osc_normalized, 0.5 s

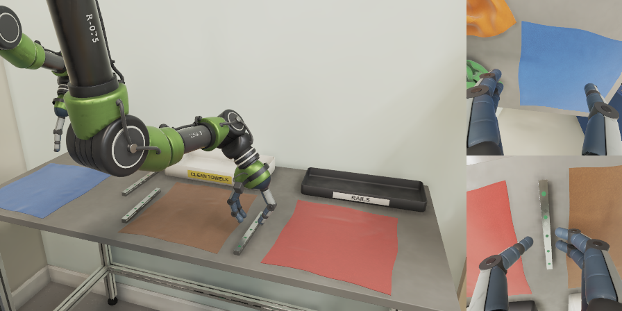R 434 -404 59, -1 1 -100, 12 99 1, 34, tips 0 -26 145, 12 25 147, -12 25 147. L 631 259 138, 0 0 -100, -100 0 0, 126, tips 0 75 145, 12 -74 147, -12 -74 147. Base. Camera -403 -595 566, 89 25 -37, 27 -96 0

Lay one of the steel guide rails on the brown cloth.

[0.054, 0.012, -0.157, 0.000, 0.000, 0.000, 0.46, 0.000, -0.022, 0.012, 0.000, 0.011, 0.006, 0.000, 0.011, 0.006, 0.000, 0.000, 0.000, 0.000, 0.000, 0.000, -1.00, 0.000, 0.000, 0.000, 0.000, 0.000, 0.000, 0.000, 0.000, 0.000, 0.000, 0.000, 0.000]
